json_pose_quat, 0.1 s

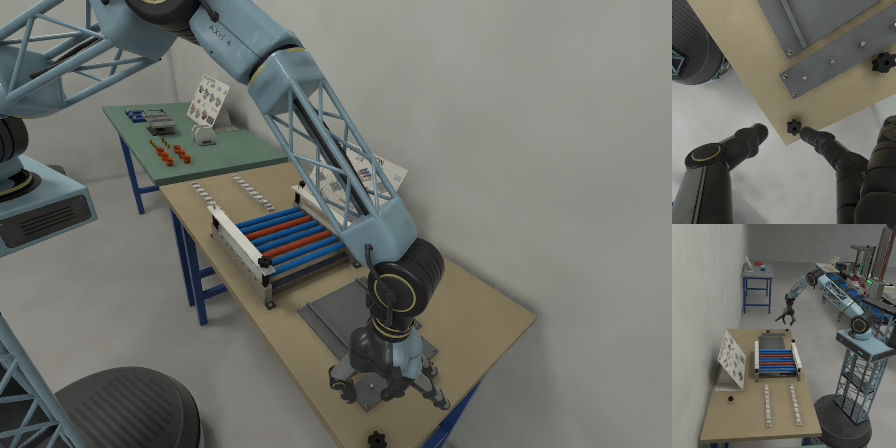R 232 -760 968, 0 1 -100, 58 -81 -1, 42, tips 0 -34 176, 30 125 157, 0 32 178, -30 124 157. Base. Camera -107 -816 1519, 76 37 -53, 49 -87 10
{"arm": {"position": [0.232, -0.760, 0.968], "rotation": [0.008, -0.953, -0.304, 0.000], "gripper": 0.042, "thumb": [0.000, -0.034, 0.176], "index": [0.030, 0.125, 0.157], "middle": [0.000, 0.032, 0.178], "ring": [-0.030, 0.124, 0.157]}, "base": [0.000, 0.000, 0.000]}

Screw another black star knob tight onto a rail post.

{"arm": {"position": [0.218, -0.792, 0.949], "rotation": [0.004, -0.950, -0.313, 0.000], "ring": [-0.030, 0.125, 0.158]}}
